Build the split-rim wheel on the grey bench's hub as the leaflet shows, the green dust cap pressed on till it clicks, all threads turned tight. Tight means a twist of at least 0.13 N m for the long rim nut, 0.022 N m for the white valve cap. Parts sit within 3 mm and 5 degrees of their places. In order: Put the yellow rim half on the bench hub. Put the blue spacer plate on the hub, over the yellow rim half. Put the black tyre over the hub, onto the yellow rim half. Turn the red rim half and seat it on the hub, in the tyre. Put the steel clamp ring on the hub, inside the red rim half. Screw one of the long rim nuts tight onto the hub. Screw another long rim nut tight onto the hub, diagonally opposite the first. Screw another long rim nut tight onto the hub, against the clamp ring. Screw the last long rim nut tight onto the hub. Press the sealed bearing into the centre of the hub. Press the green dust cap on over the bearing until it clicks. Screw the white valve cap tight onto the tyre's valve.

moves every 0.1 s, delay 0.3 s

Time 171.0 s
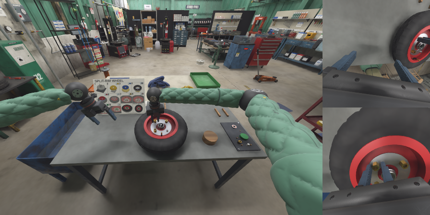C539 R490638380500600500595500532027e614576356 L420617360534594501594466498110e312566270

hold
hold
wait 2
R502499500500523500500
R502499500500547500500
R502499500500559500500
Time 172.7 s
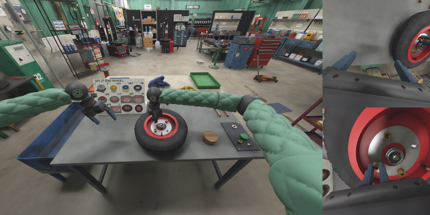C539 R490638380499600500545500411016e614584354 L421617360534594501594466498110e313566271

R503499499500560500500
R503499498500560500500
R503499498500560500500e495515497
R503498498499560500500
R503498498499561500500
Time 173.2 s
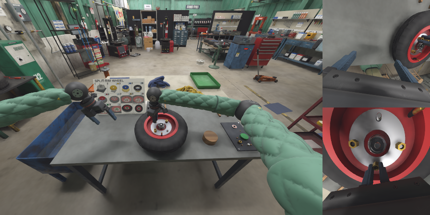C539 R490638381499600500446500416016e614592353 L421617360534594501594466498110e313566270

R503498498499561500500
R502498498499559500500
R502498498499559500500
R502498498499560500500
R502498498499560500500
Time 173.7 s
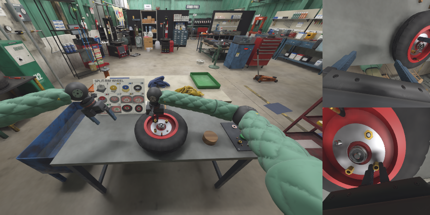C539 R490638381500600500400499504016e612599350 L421617360534594501594466498110e313566270

R502498498499561500500
R501498498500558500511
R501498498500541500500
hold
R501499499499505500500
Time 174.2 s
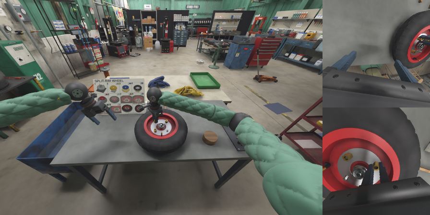C539 R490638380500600500453500588016e610609347 L420617360534594501594466498110e312566270

R501499500499499500500
R501499499500482500500
R501498499500459500500
R501498499500445500500
R501498499500442500500
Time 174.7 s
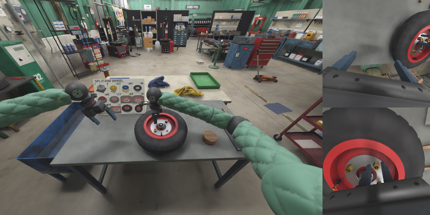C539 R490638381500600500487500599027e608613346 L420617360534594501594466498110e312566270

R501498499500441501500
R501498499500441501500
R501499499500442500500
R501498499500441500500
R501498499500441500500
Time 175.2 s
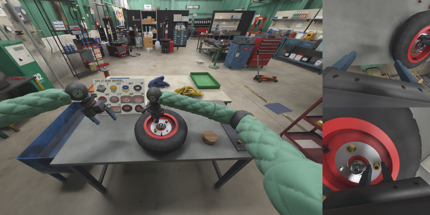C539 R490638381500600500415500553027e611604349 L420617360534594501594466498110e312566270

R501498499500441500500
R501499499500441500500
R501498499500441501500
R501499499500442501500
R500498499500442500500
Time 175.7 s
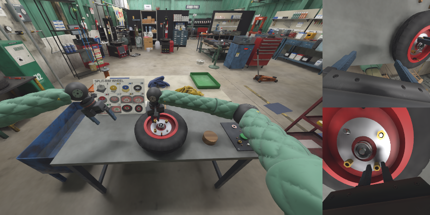C539 R490638380501600500411501454027e613595352 L420617360534594501594466498110e312566270

R501499499500442500500
R501498499500440500500
R501499499500442500500
R501498499500441500500
R501498499500441500500
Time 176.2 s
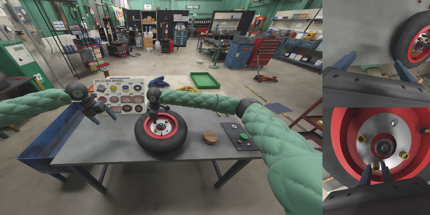C539 R490638380500600500495500400027e614588354 L420617360534594501594466498110e312566270

R501498499500441500500
R501498499500441500500
R501499499500442500500
R501499499500441500500
R501499499500441500500e496487504
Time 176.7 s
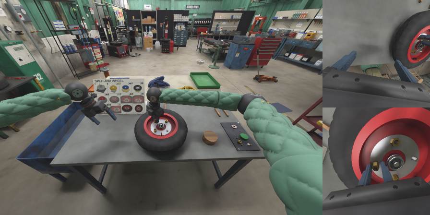C539 R490638380500600500583500445027e614581355 L420617360534594501594466498110e312566270

R501498500500442500473
R501498499500456500500
R501498499500479500500
hold
hold
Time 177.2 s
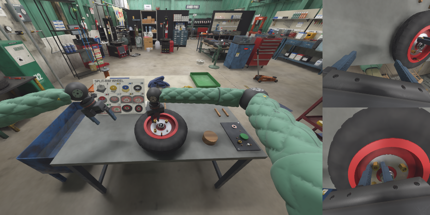C539 R490638380500600500590500544027e614574356 L420617360534594501594466498110e312566270

hold
hold
R502499500500524500500
R502499500500547500500
R502498500500559500500
R502498500500560500500
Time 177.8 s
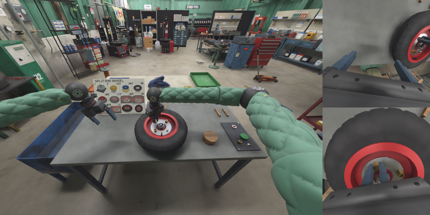C539 R490638380500600500580500560016e614574356 L420617360534594501594466498110e312566270

R502498500500561500500
R502498500500560500500
R502498500500560500500
R503498500500560500500
R503498500500560500500
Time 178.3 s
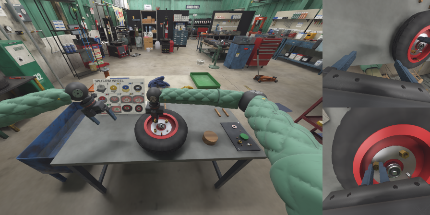C539 R490638380500600500596500473016e614579355 L420617360534594501594466498110e312566270

R503498499500561500500
R503498499500561500500
R503498499500560499500
R503498499500560499500
R503498499500561499500
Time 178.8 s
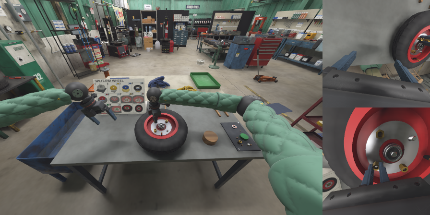C539 R490638380499600500526500403016e614586354 L421617360534594501594466498110e313566270

R503498498500561500500
R503498498500559500500e495513498
R503498498499561500500
R503498498499561499500
R503498498499560499500
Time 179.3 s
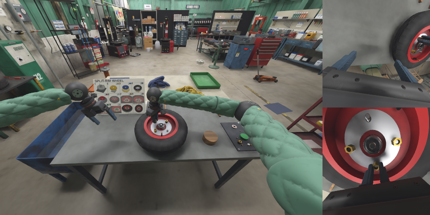C539 R490638380499600501430500428016e614593352 L421617360534594501594466498110e313566270

R502498498499560500500
R502498498499560500500
R502498498499559500500
R502498498499560500500
R502497498499560500500
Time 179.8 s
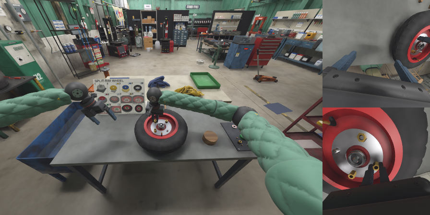C539 R490638380500600501403500525016e612600350 L421617360534594501594466498110e312566270

R502497498500558500511
R501497498500541500500
R501497498499519500500
hold
R501500500500499500500
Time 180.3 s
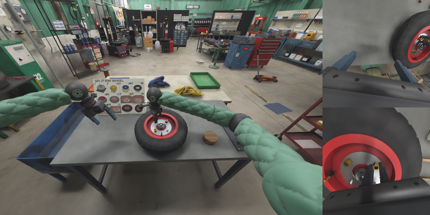C539 R491638380500600501472500596016e609610347 L420617360534594501594466498110e312566270

R501499500500481500500
R501499500500459500500
R501498499500445501500
R501498499500442501500
R501498498500441500500
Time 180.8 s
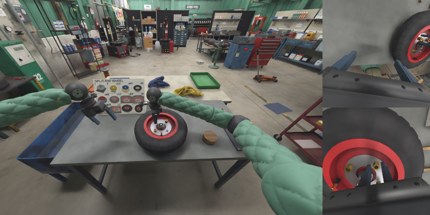C539 R490638381500600500479500598027e608611347 L420617360534594501594466498110e312566271

R501498499500441500500
R501498499500440500500
R501499499500442500500
R501499499500442501500
R501498499500442501500
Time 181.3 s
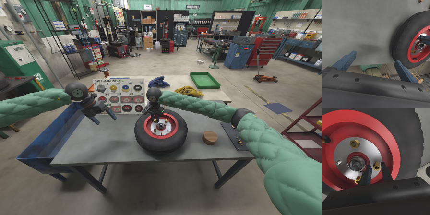C539 R490638380500600500406500534027e611601350 L420617360534594501594466498110e312566270

R501498499500440500500
R500498499500441500500
R501499499500442500500
R501498499500441501500
R501498499500441500500
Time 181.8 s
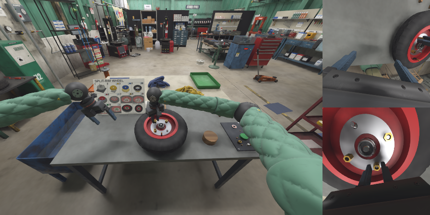C539 R490638380500600500423500436027e613593352 L420617360534594501594466498110e312566270

R501498500500441500500
R501499499500440500500
R501498499500442500500
R501498499500442500500
R501498499500441500500
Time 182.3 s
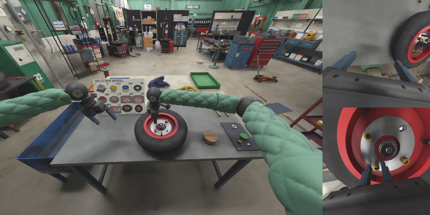C539 R490638380500600500516500401027e614586354 L420617360534594501594466498110e312566270

R501499499500441500500
R501499499500441500500
R501499499500442500500
R501498499500441500500
R501498499500441500473
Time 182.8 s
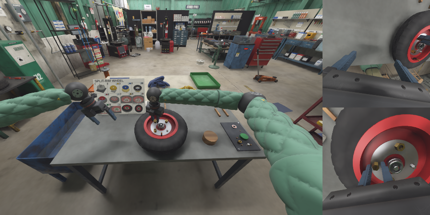C539 R490638380500600500593500464027e614580355 L420617360534594501594466498110e312566270

R501498499500456500500e496491503
R501499499500479500500
hold
hold
hold
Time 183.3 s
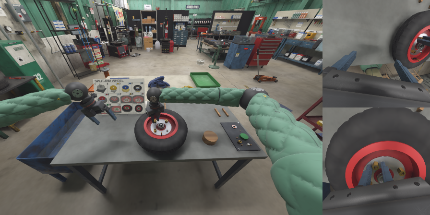C539 R490638380500600500583500556026e614574356 L420617360534594501594466498110e312566270

hold
R502499500500524500500
R502499500500547500500
R502499500500559500500
R502499500500559500500
R502499500500560500500
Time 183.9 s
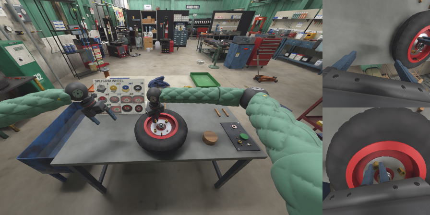C539 R490638380500600500590500543016e614574356 L420617360534594501594466498110e312566271

R502499500500560500500
R502499500500561500500
R503499500500560500500
R503499500500561500500
R503498499500560500500e496511499
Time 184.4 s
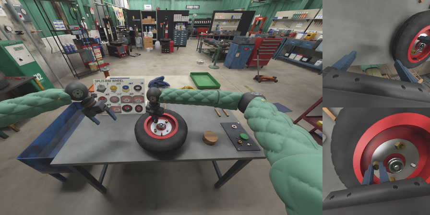C539 R490638380500600500584500445016e614580355 L420617360534594501594466498110e312566271

R503498499500561500500
R503498499500560500500
R503498499500560500500
R503498499500561500500
R503498498500560500500
